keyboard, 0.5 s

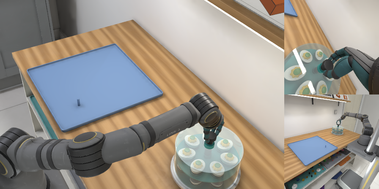R 213 853 830, -1 100 -2, 63 2 77, 31, tips 12 18 104, 20 61 105, 6 60 105. Base. Camera 1021, 0 64 77, 100 0 0

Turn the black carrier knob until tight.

> f1 e52 x16 thumb 1 4 -1 index 0 -4 -1 middle 0 -3 -1
